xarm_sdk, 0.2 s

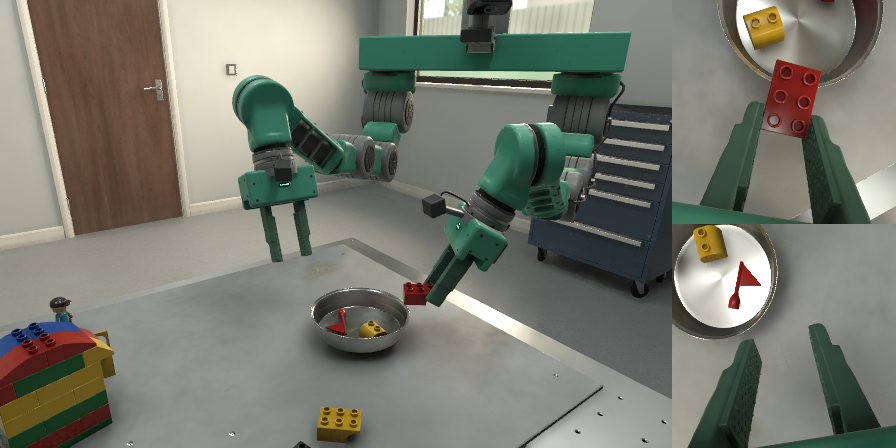R 676 -200 111, 23 30 -93, 79 -62 0, 39. L 641 10 69, 15 -45 -88, -95 -30 0, 31. Base. Camera 1256 100 399, -88 -34 -34, -36 93 0
right.set_servo_cartesian([675.7, -199.9, 110.6, 179.9, -22.2, 51.9])
right.set_gripper_position(316)
left.set_servo_cartesian([640.9, 9.8, 68.5, -179.8, -28.0, -72.4])
left.set_gripper_position(256)
base.move(0.0, 0.0, 0.0)

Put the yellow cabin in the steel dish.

right.set_servo_cartesian([676.0, -199.4, 110.6, 179.9, -22.1, 51.9])
left.set_servo_cartesian([643.6, -15.8, 67.7, -179.8, -28.0, -62.1])
left.set_gripper_position(0)
